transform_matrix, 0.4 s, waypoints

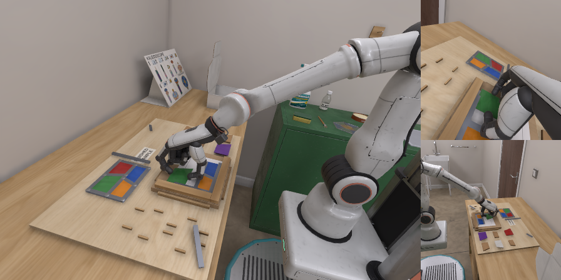R 550 53 31, 2 12 -99, 100 -3 1, 29, tips 21 32 157, 23 102 158, 9 63 95, -14 59 84, -31 57 76. Base. Camera 391 541 484, 13 -85 -51, -97 -22 12
matrix: 0.030 0.999 0.016 0.550 0.992 -0.032 0.119 0.053 0.119 0.013 -0.993 0.031; gripper: 0.029; thumb: 0.021 0.032 0.157; index: 0.023 0.102 0.158; middle: 0.009 0.063 0.095; ring: -0.014 0.059 0.084; little: -0.031 0.057 0.076
base: 0.000 0.000 0.000

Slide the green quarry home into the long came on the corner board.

matrix: 0.026 0.999 -0.018 0.550 0.994 -0.024 0.107 0.053 0.106 -0.021 -0.994 0.034; gripper: 0.030; thumb: 0.020 0.032 0.159; index: 0.023 0.104 0.162; middle: 0.009 0.063 0.090; ring: -0.014 0.060 0.081; little: -0.031 0.058 0.074
